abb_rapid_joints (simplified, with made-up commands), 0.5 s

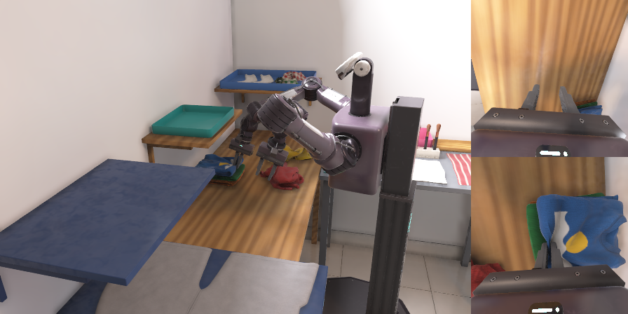R joints 110 25 -120 81 -51 17 -128, 622 -90 843, 23 24 -94, 96 12 27, 6. L joints 146 42 -114 142 -73 17 107, 369 156 950, 34 6 -94, 92 17 35, 40. Torso joints 598. Base. Camera -199 1459 1624, 43 -81 -39, -89 -46 -3
T_ROB_R: MoveAbsJ [110.0,25.4,-120.1,81.2,-51.3,16.7,-127.6], v10, fine, tool0;
T_ROB_R: g_MoveTo 6.2;
T_ROB_L: MoveAbsJ [145.6,41.9,-114.5,142.5,-73.4,16.5,106.8], v10, fine, tool0;
T_ROB_L: g_MoveTo 40.3;
Set_torso [597.7];
Set_base [0.0,0.0,0.0];

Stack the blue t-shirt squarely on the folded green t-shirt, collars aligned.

T_ROB_R: MoveAbsJ [110.8,28.3,-119.6,86.0,-51.2,14.7,-126.5], v40, fine, tool0;
T_ROB_R: g_MoveTo 6.5;
T_ROB_L: MoveAbsJ [145.7,41.9,-114.4,142.6,-73.5,16.6,106.9], v10, fine, tool0;
